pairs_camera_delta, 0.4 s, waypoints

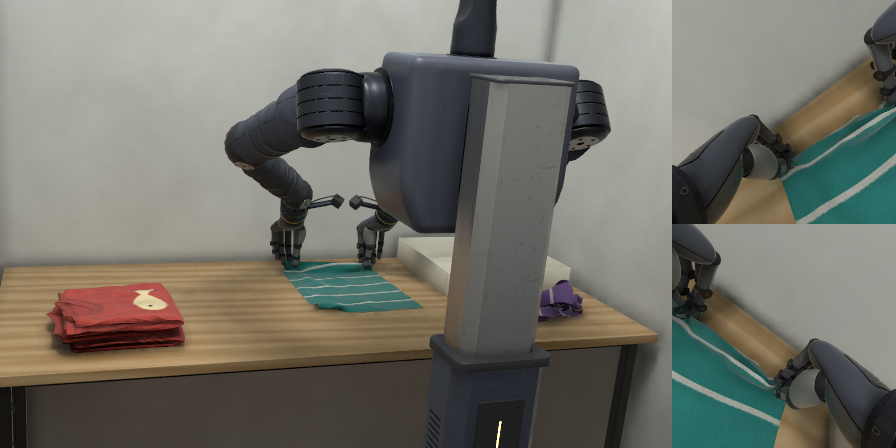R 70 92 2040, -14 96 23, -36 -27 89, 0, tips 14 34 125, 21 48 125, 4 50 125, -13 47 122, -28 49 110. L -103 89 1995, -2 96 28, 24 27 -93, 0, tips 14 -39 126, 23 -50 126, 4 -51 125, -13 -47 122, -28 -49 110. Base. Camera 610, 7 -97 -24

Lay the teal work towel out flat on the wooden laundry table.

R: position x=-1 y=+10 z=+2 rotation rx=-0.1 ry=+0.4 rz=-0.6 grip=-1 thumb thumb_x=+3 thumb_y=+19 thumb_z=-6 index index_x=-1 index_y=-8 index_z=-4 middle middle_x=+0 middle_y=-4 middle_z=-2 ring ring_x=+0 ring_y=+0 ring_z=+0 little little_x=+0 little_y=+0 little_z=+0 | L: position x=-1 y=+10 z=+3 rotation rx=-0.4 ry=-0.5 rz=+0.5 thumb thumb_x=+2 thumb_y=-18 thumb_z=-6 index index_x=-3 index_y=+11 index_z=-4 middle middle_x=+0 middle_y=+4 middle_z=-2 ring ring_x=+0 ring_y=+0 ring_z=+0 little little_x=+0 little_y=+0 little_z=+0 | base forward=+0 left=+0 turn_left=+0.0
